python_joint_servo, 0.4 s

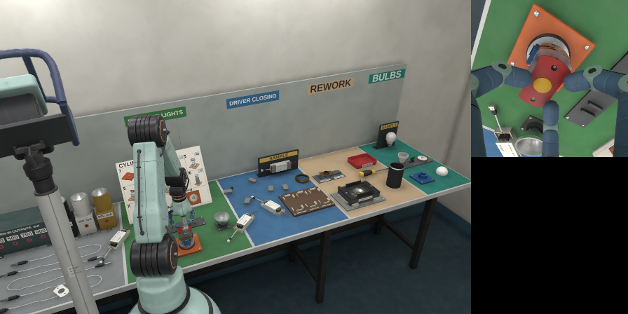R joints 21 20 126 4 31 -25, 327 -135 99, -7 1 -100, 100 2 -7, 35, tips 0 -28 134, 20 13 132, -20 13 132. Torso joints 278. Base. Camera -834 -16 1082, 83 -26 -49, -33 -94 -5
arm.servo_j([0.364, 0.346, 2.194, 0.064, 0.550, -0.435])
arm.gripper.move(0.035)
arm.move_thumb(0.000, -0.028, 0.134)
arm.move_index(0.020, 0.013, 0.132)
arm.move_middle(-0.020, 0.013, 0.132)
torso.move(0.278)
base.move(0.000, 0.000, 0.000)

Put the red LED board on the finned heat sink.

arm.servo_j([0.361, 0.361, 2.194, 0.066, 0.534, -0.434])
arm.gripper.move(0.033)
arm.move_thumb(0.000, -0.025, 0.132)
arm.move_index(0.021, 0.012, 0.132)
arm.move_middle(-0.021, 0.012, 0.132)
